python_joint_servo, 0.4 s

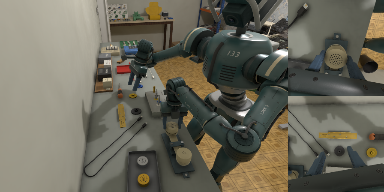R joints 47 48 -32 127 -121 113 54, 429 -247 176, 35 -2 -94, -5 -100 0, 60. L joints 67 19 -78 112 72 -102 155, 353 17 77, 0 0 -100, -91 41 0, 57. Torso joints 367. Base. Camera 740 518 629, -38 -76 -53, -89 45 -1
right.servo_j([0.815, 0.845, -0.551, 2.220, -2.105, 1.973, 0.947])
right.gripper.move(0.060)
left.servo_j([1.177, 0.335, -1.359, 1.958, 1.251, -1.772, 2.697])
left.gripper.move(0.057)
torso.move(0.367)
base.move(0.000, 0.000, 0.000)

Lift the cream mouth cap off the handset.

left.servo_j([1.196, 0.338, -1.380, 1.951, 1.269, -1.756, 2.438])
left.gripper.move(0.072)
